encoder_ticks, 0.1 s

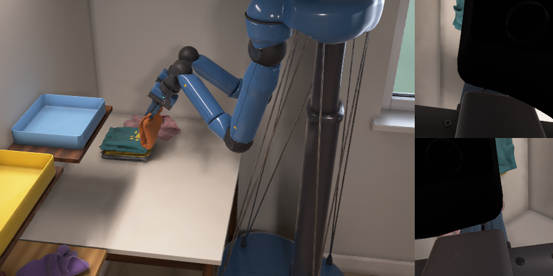R joints -14 1 128 -4 -94 -79, 508 -123 205, 56 7 -83, 83 1 56, 7. L joints -36 10 116 -18 -96 -61, 508 -15 204, 56 -3 -83, -83 0 -56, 7. Torso joints 701. Base. Camera 1 1825 1232, 13 -85 -51, -99 -16 0
1886,2054,3499,2004,977,1151,7,1633,2157,3367,1842,959,1358,7,701,0,0,2048

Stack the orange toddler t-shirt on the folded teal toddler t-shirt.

1898,2099,3454,2017,959,1145,6,1660,2195,3326,1870,951,1342,6,701,0,0,2048
